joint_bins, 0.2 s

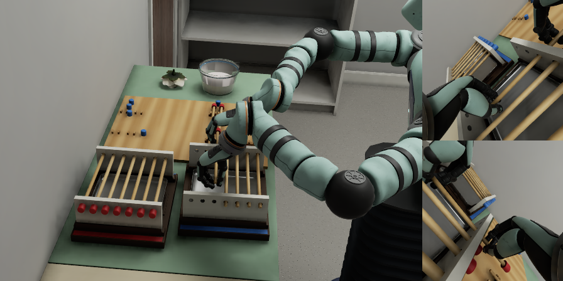R joints 106 11 -81 71 70 -87 103, 588 155 94, 25 -5 -97, 95 22 23, 4, tips 12 32 105, 20 48 105, 5 48 105. L joints 69 76 -50 104 96 -94 85, 556 311 82, -16 -4 -99, -96 -20 17, 3, tips 13 -31 105, 20 -47 106, 5 -47 105. Torso joints 196. Base. Camera 337 1357 890, 18 -82 -54, -97 -25 4

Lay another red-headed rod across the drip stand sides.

129 125 129 124 128 128 127 0 128 127 128 128 128 128 128 128 128 129 128 128 128 129 127 128 10 128 128 128 128 128 128 128 128 128 128 128 128 128
